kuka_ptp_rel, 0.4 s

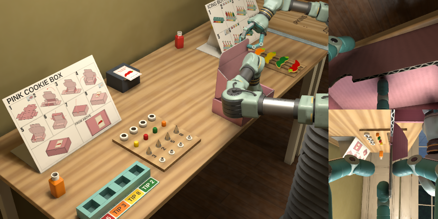R joints 97 23 -86 62 -68 77 40, 623 3 251, 2 79 -62, -88 30 36, 25, tips 0 -21 132, 18 10 133, -17 10 132. L joints 79 29 -84 101 -132 110 140, 477 99 19, -5 -5 -100, -25 97 -4, 81, tips 0 49 147, 42 -24 146, -41 -24 147. Torso joints 308. Base. Camera -359 1406 1123, 59 -56 -59, -68 -73 1

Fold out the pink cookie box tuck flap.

R: PTP_REL {A1 -0.88, A2 1.60, A3 1.82, A4 4.57, A5 -2.26, A6 -3.87, A7 -10.69}
R: GRIP(25.1)
L: GRIP(85.0)
L: SET_middle({middle_x -1.1, middle_y -1.0, middle_z 0.0})
